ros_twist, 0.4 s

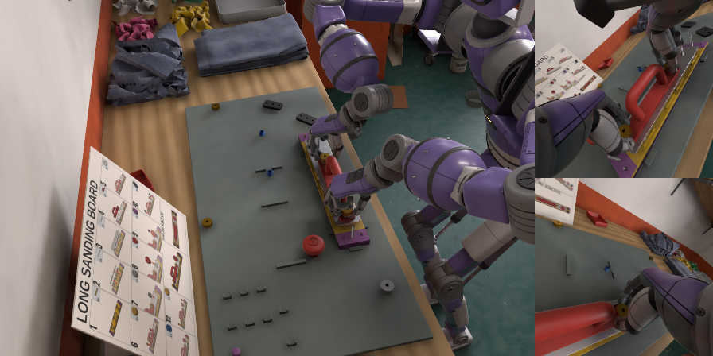R 429 -52 67, 0 0 -100, 73 -68 0, 23, tips 15 27 124, 24 65 125, 6 64 126, -10 41 58. L 427 133 66, -1 0 -100, -89 46 1, 23, tips 16 -28 124, 24 -66 126, 5 -66 126, -10 -41 58. Base. Camera 695 856 915, -9 -71 -70, -98 19 -7

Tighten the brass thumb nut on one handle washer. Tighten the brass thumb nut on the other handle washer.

right_twist: {linear: {x: -0.001, y: 0.001, z: -0.001}, angular: {x: 0.01, y: 0.00, z: 2.01}}
right_gripper: {position: 0.034}
right_thumb: {thumb_x: 0.000, thumb_y: -0.008, thumb_z: 0.000}
right_index: {index_x: 0.000, index_y: 0.007, index_z: 0.001}
right_middle: {middle_x: 0.000, middle_y: 0.013, middle_z: -0.001}
right_ring: {ring_x: 0.000, ring_y: -0.004, ring_z: 0.016}
left_twist: {linear: {x: 0.001, y: 0.000, z: 0.003}, angular: {x: 0.01, y: 0.00, z: 2.01}}
left_gripper: {position: 0.034}
left_thumb: {thumb_x: -0.003, thumb_y: 0.006, thumb_z: 0.000}
left_index: {index_x: 0.000, index_y: -0.008, index_z: 0.000}
left_middle: {middle_x: 0.003, middle_y: -0.010, middle_z: -0.001}
left_ring: {ring_x: 0.000, ring_y: 0.003, ring_z: 0.019}
cmd_vel: {linear: {x: 0.000, y: 0.000}, angular: {z: 0.000}}
